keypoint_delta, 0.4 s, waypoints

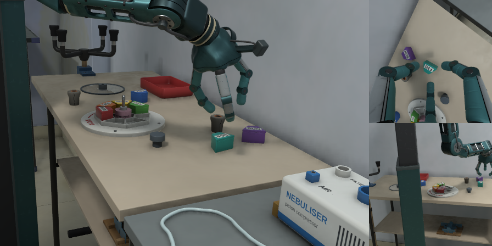R 96 232 828, 29 94 18, -80 34 -50, 54, tips 0 -35 152, 31 18 153, -30 17 153. Base. Camera 338, 2 31 95, 100 -5 0

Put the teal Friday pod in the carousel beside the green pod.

R500500498504499503496502499t500500500i500500500m500500500 B500500551
